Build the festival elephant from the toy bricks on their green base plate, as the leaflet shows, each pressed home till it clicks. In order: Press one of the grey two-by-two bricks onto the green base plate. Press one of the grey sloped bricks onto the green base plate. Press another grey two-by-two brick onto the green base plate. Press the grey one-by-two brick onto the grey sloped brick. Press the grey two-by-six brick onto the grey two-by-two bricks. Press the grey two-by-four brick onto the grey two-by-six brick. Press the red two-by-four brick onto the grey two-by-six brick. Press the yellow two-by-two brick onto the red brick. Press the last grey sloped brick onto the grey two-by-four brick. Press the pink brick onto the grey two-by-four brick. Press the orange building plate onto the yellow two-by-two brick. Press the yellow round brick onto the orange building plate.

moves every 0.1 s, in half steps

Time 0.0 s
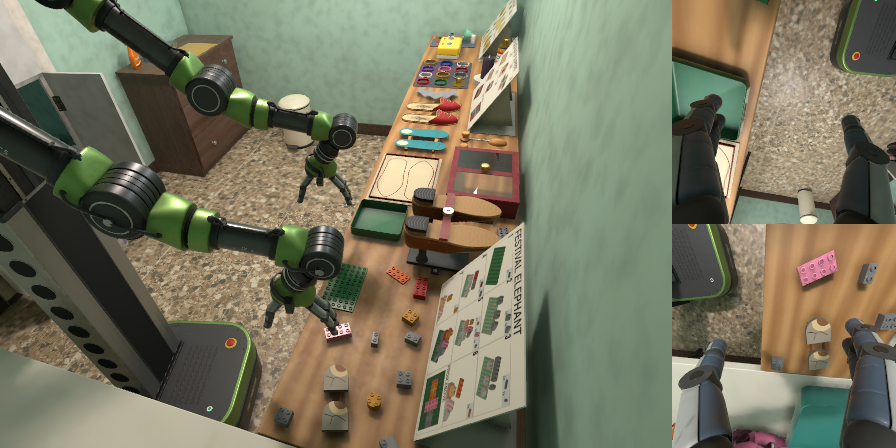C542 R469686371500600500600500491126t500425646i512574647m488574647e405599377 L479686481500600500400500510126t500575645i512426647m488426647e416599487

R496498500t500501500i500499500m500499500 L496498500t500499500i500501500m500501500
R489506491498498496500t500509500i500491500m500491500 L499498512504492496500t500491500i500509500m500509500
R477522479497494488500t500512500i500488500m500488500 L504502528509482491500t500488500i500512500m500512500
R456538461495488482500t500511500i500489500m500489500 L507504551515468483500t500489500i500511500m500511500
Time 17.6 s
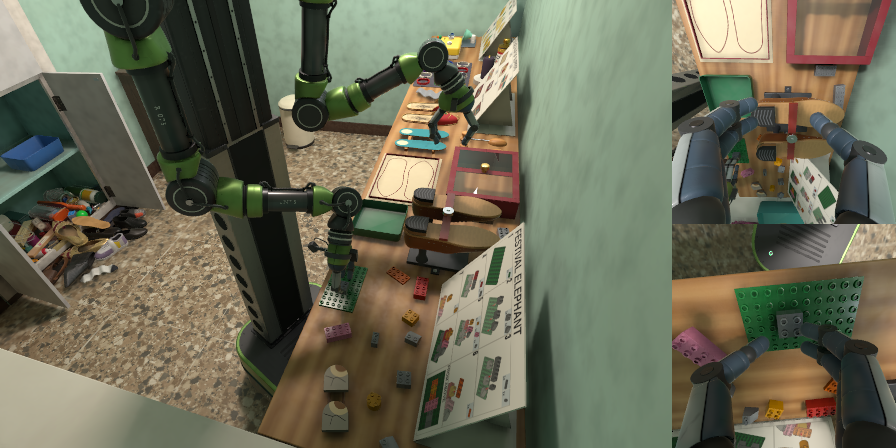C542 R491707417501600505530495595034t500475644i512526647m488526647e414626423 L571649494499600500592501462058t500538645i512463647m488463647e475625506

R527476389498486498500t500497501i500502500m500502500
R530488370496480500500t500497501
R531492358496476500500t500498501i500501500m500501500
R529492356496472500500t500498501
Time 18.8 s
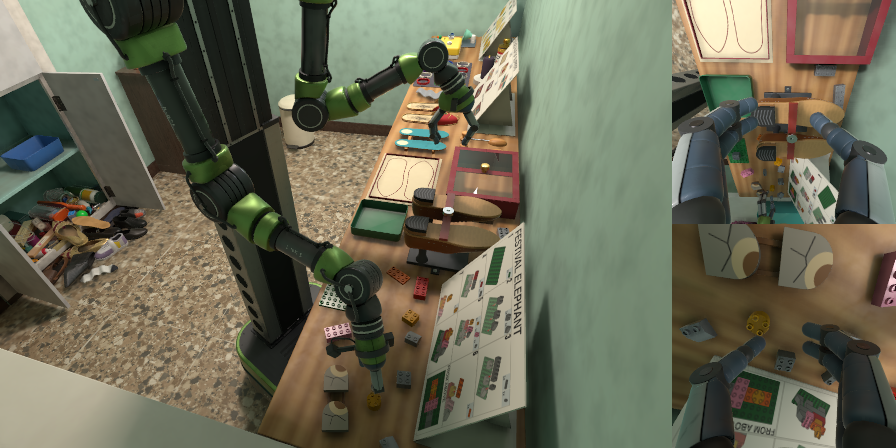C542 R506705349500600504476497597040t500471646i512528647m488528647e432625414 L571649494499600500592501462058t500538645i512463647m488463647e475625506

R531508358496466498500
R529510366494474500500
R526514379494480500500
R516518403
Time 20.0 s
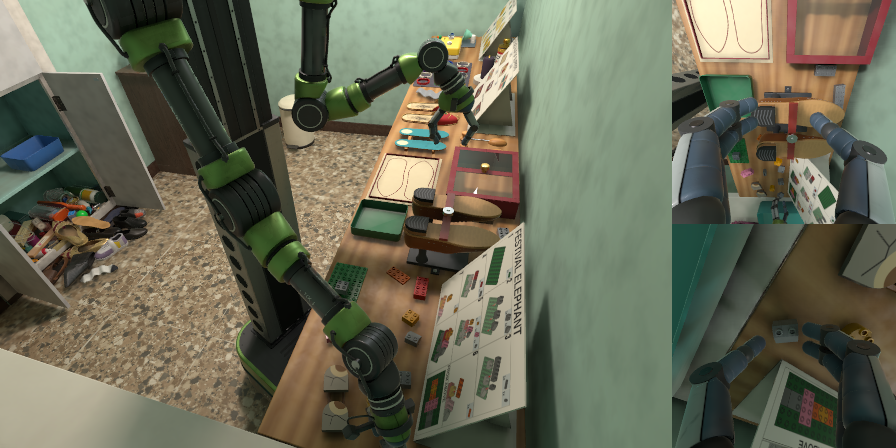C542 R512711320500600500460500592040t500471646i512528647m488528647e451614390 L571649494499600500592501462058t500538645i512463647m488463647e475625506

hold
hold
R498512504t500499500i500502500m500502500
R498526506
R500532506
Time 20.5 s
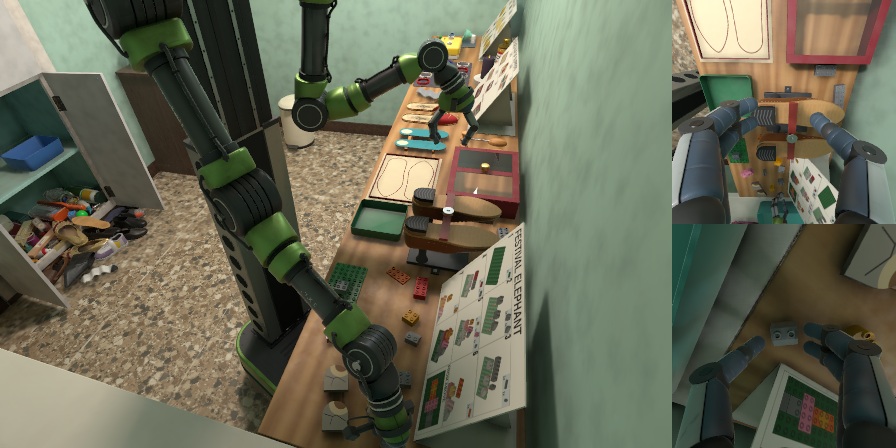C542 R512714320500600500460500592042t500470646i512529647m488529647e452614389 L571649494500600500592501462058t500538645i512463647m488463647e475625506

R500530504t500499500
R500520504
hold
hold
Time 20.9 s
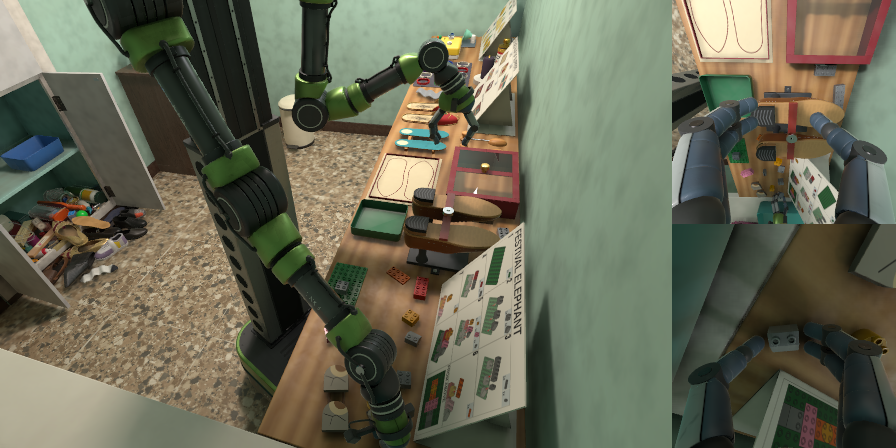C542 R512717320500600500460500592043t500469646i512530647m488530647e455611386 L571649494499600500592501462058t500538645i512463647m488463647e475625506

hold
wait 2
Rt500504500i500496500m500496500
Rt500505500i500495500m500495500
Rt500505500i500495500m500495500
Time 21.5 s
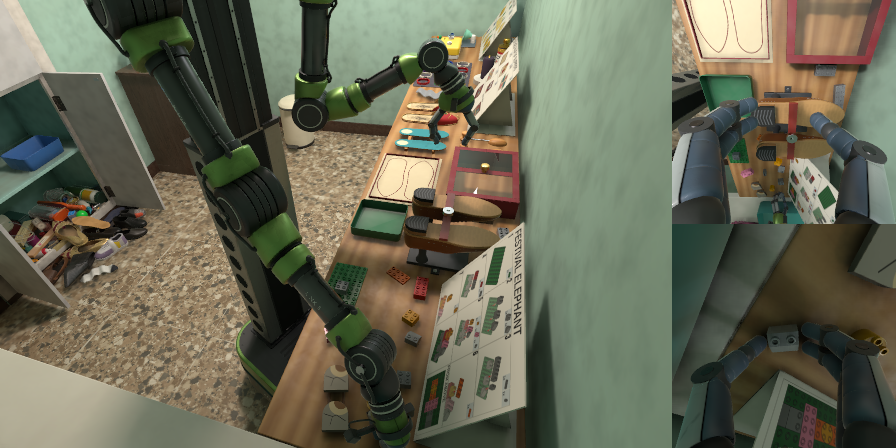C542 R512717320500600500460500592036t500473646i512526647m488526647e455611386 L571649494499600500592501462058t500538645i512463647m488463647e475625506

Rt500505500i500495500m500495500
Rt500505500i500495500m500495500
Rt500505500i500495500m500495500
Rt500501500i500495500m500495500
Rt500511496i500492497m500492497
Rt500523490i500483494m500483494
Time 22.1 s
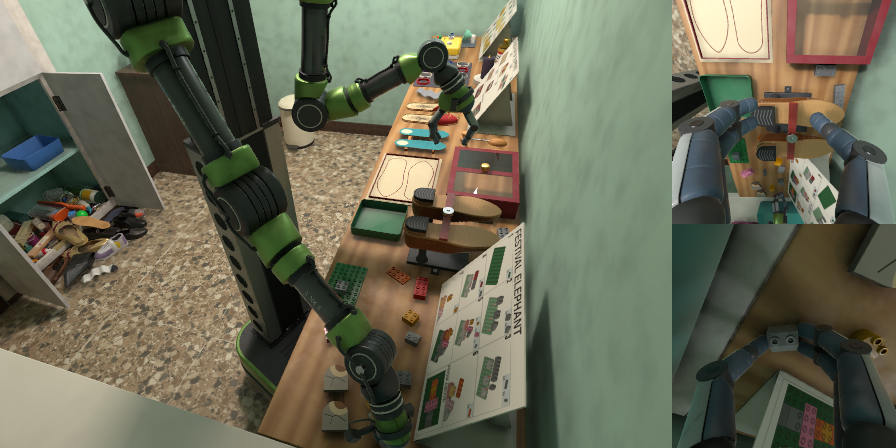C542 R512717320500600500460500592028t500476646i512521647m488522647e455611386 L571649494499600500592501462058t500538645i512463647m488463647e475625506

Rt500532484i500477490m500477490
R498494502
R498480502i500476490m500476490
R497464508500504500500m500475490
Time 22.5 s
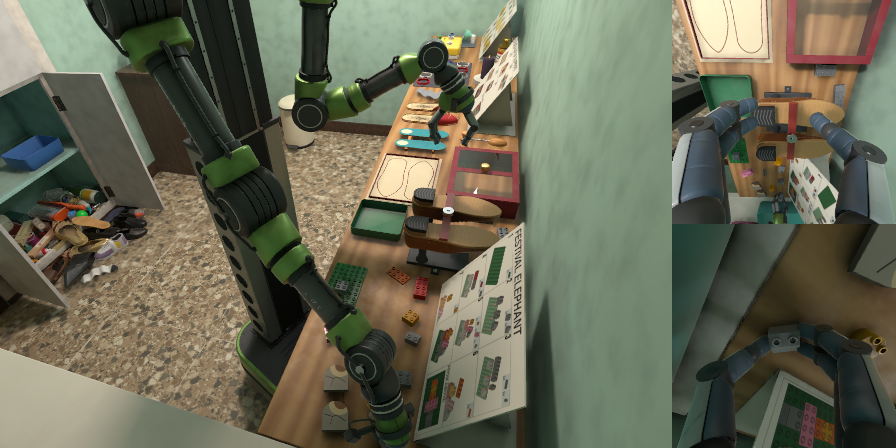C542 R512716320500600500460500592025t500479644i512521646m488522646e454612387 L571649494499600500592501462058t500538645i512463647m488463647e475625506

R501446520500518498500i500475490
R502438534498534498500
R503444552498554500500
R504458564498570500500
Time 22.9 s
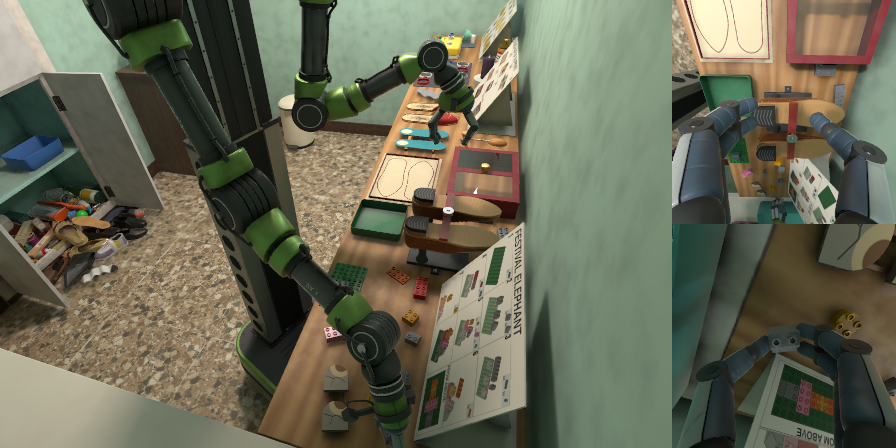C542 R512708325500600500475500597025t500479644i512521646m488521646e449617396 L571649494499600500592501462058t500538645i512463647m488463647e475625506

R507472575500584500500
R511484585500590500500
R514492595502594500500
R515498609504594500500
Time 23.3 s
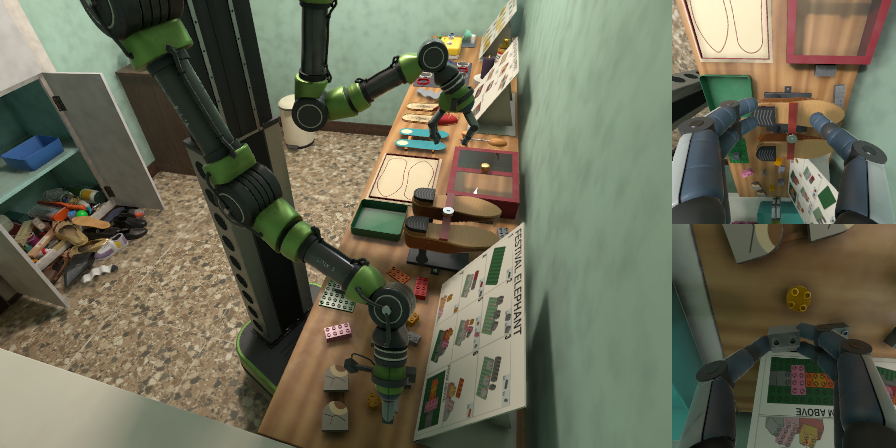C542 R514704338501600500523500597025t500479644i512521646m488521646e450618401 L571649494499600500592501462058t500538645i512463647m488463647e475625506

R516500621506596498500
R518502631508594497500
R516504633508594497500
R514506633508594497500
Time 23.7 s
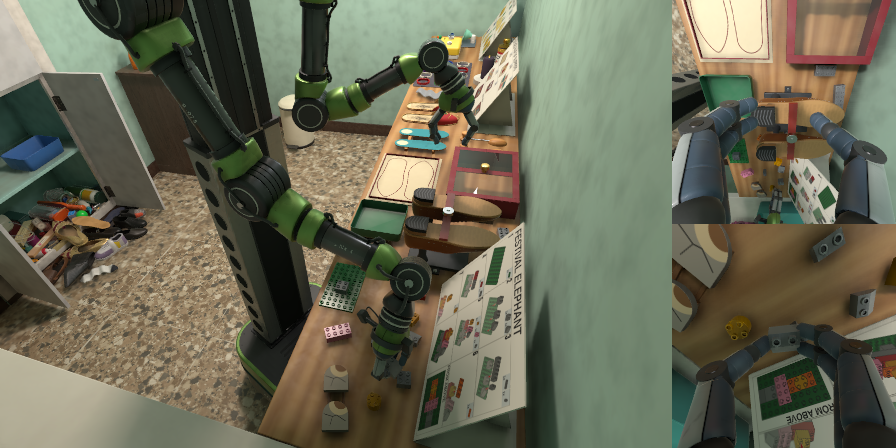C542 R517705358504600502569496572025t500479644i512521646m488521646e454618406 L571649494499600500592501462058t500538645i512463647m488463647e475625506

R510508629508594497500t500528487
R508508623506594498500
R505508615506594500500
R501508608506596502500
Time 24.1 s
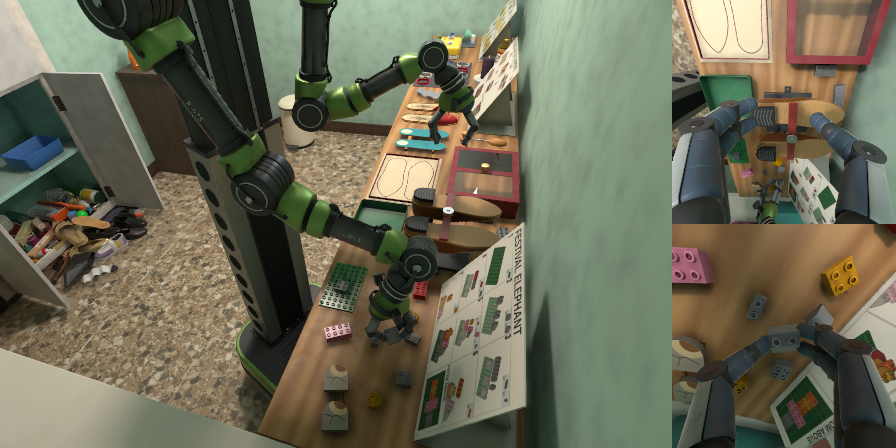C542 R519706376507600501594493533025t500479644i512521646m488521646e456618410 L571649494499600500592501462058t500538645i512463647m488463647e475625506

R500508602506596502500
R498510598504596502500
R498510594504594502500
R498512592504594502500
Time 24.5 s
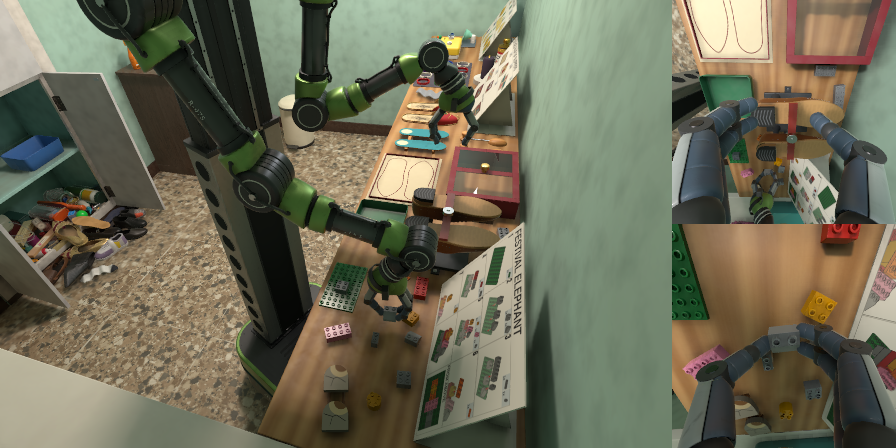C542 R519708395506600498596494473025t500479644i512521646m488521646e456618413 L571649494499600500592501462058t500538645i512463647m488463647e475625506

R498512588504594500500
R499514584502592500500
R499516576502586500500
R500518568502576500500
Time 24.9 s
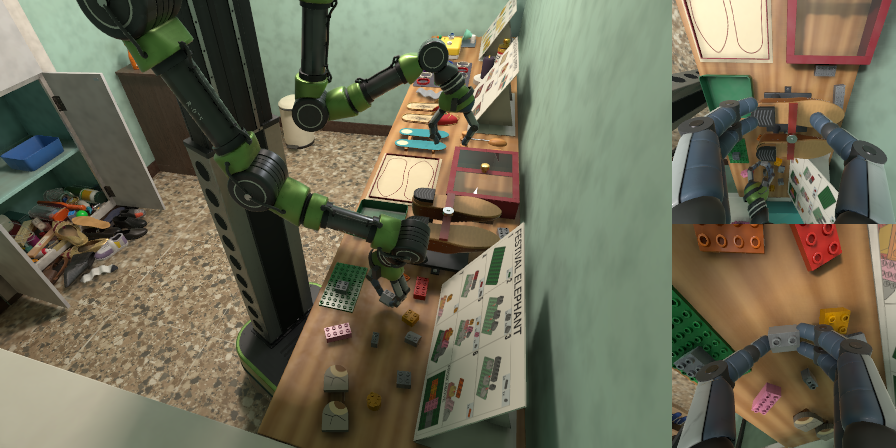C542 R519710408504600496571494429025t500479644i512521646m488521646e452620416 L571649494499600500592501462058t500538645i512463647m488463647e475625506

R500522558502560500500
R501524550502546500500
R500522532
R499518518502514498500
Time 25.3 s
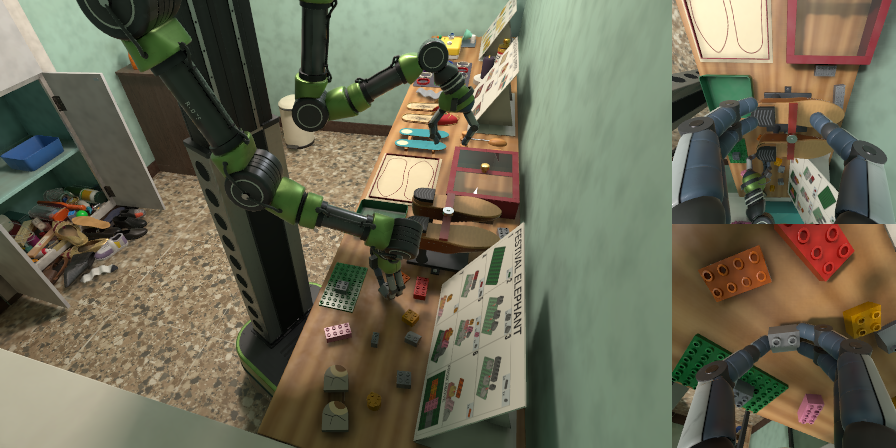C542 R520714417501600495547495412025t500479644i512521646m488521646e450621418 L571649494499600500592501462058t500538645i512463647m488463647e475625506

R500512506
R498508502
R498504500
R498502500
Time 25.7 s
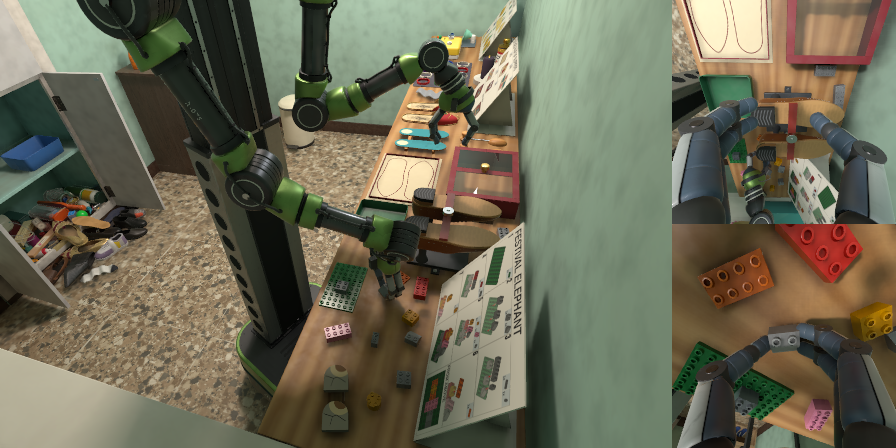C542 R520716417502600496545495411025t500479644i512521646m488521646e450621418 L572649494499600500592501462058t500538645i512463647m488463647e475625506

hold
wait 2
R498504500
R498508500
R498510500
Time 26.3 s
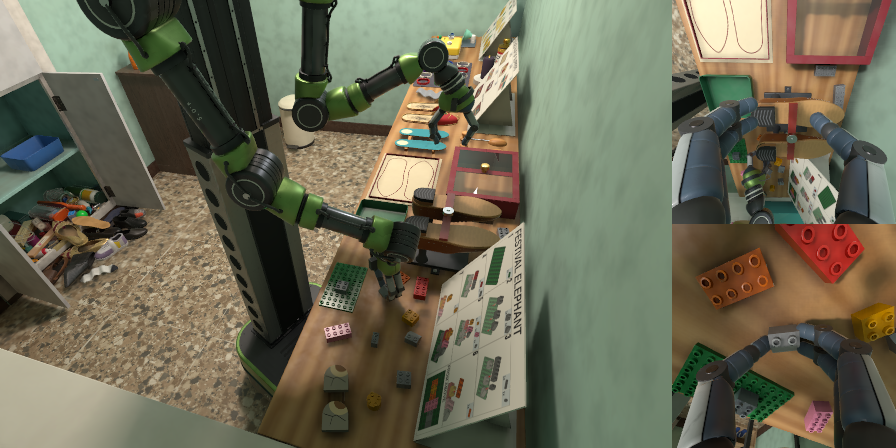C542 R520716417502600496545495411025t500479644i512521646m488521646e450621417 L571649494499600500592501462058t500538645i512463647m488463647e475625506

R498508500
hold
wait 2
Rt500521492i500480493m500480493
R498498502t500507498i500493498m500493498
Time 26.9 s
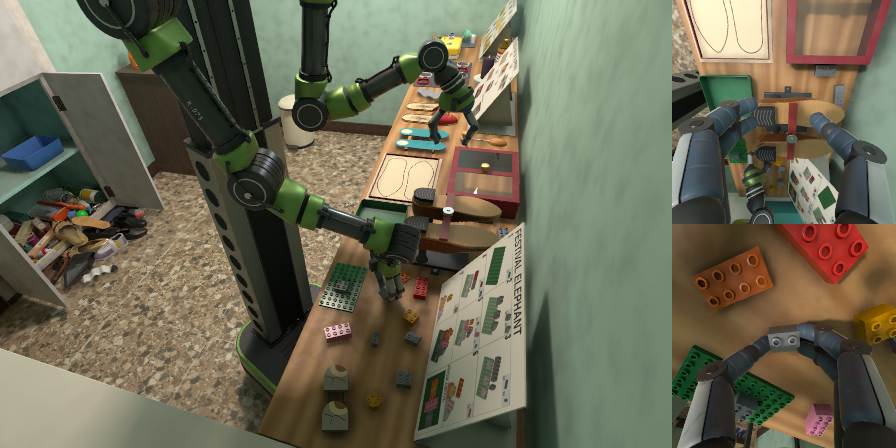C542 R520717417502600496545495411026t500479644i512521647m488522647e451620417 L571649494499600500592501462058t500538645i512463647m488463647e475625506

Rt500499500i500501500m500501500
R498494502t500498500i500502500m500502500
R496478500t500497500i500503500m500503500
R498462500500498500500t500497500i500504500m500504500
R502448496498490498500t500487500i500512500m500512500
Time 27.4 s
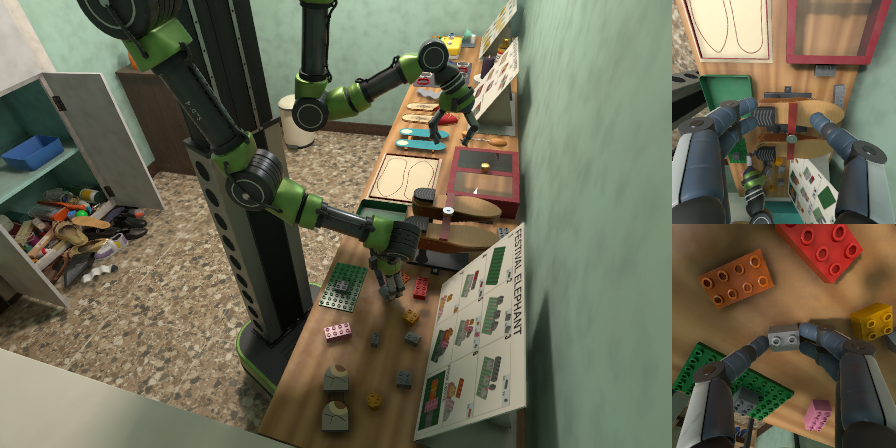C542 R520716417502600496545495411031t500476645i512524647m488524647e449621418 L572649494499600500592501462058t500538645i512463647m488463647e475625506

R508446493498478498500i500512500m500512500
R511460491498456496500t500490501
R511476491498438494500
R510490493498422494500
